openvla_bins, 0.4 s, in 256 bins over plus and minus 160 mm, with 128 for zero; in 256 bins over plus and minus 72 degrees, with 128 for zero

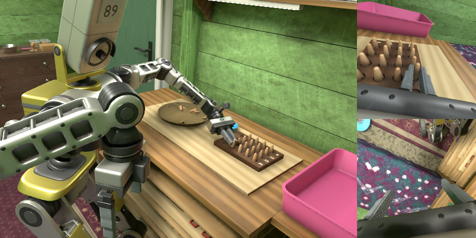R -102 166 523, -6 90 43, 23 -41 88, 110. L 227 94 1166, 41 70 -59, -89 16 -43, 15. Base. Camera 636, 6 -90 -43

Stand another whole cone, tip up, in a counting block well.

128 128 128 128 128 128 255 128 134 131 129 128 128 12 128 128 128
